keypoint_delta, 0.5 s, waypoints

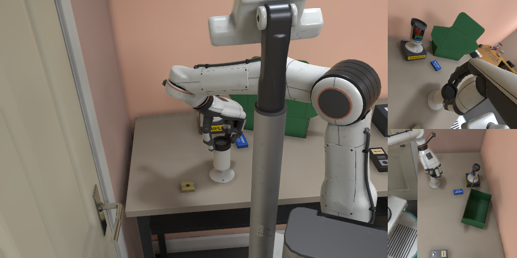R 50 713 990, 0 100 2, 81 -1 58, 51, tips 21 28 177, 34 100 178, 10 101 177, -14 61 79, -31 60 72. Base. Camera 854, -3 56 83, 100 5 0

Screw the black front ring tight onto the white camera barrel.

R500504500503500541499501450t502520496i499491498m500491498r500500500l501499500
